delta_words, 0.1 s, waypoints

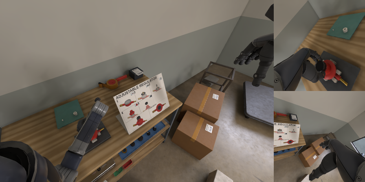R 344 204 302, 0 100 0, 21 0 98, 96, tips 15 -12 123, 21 106 124, 4 106 125, -13 107 122, -28 104 102. L -300 668 342, 0 100 -1, 99 0 15, 34, tips 15 -22 124, 24 -71 125, 6 -71 125, -10 -40 64, -21 -39 58. Base. Head 12 44. Camera 780, 0 70 72, 100 0 0

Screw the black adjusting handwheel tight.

R right 0 L left 1 near 1 tipaway 0 close 15t503470490i498514496m500515494r500500498l501500498 B500500500 E498498
